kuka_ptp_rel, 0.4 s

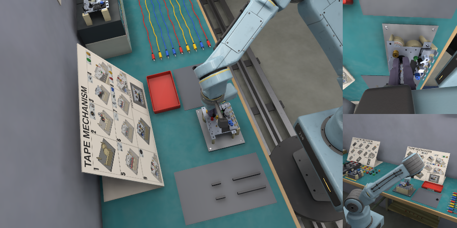R joints -113 -51 -104 113 -78 77 87, 492 -138 70, 0 0 -100, -96 -27 0, 6. Torso joints 379. Camera 622 276 791, 0 -52 -85, -97 19 -12

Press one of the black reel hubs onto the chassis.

PTP_REL {A1 -0.04, A2 -0.11, A3 -0.08, A4 0.09, A5 -0.13, A6 -0.13, A7 -0.30}
GRIP(21.0)
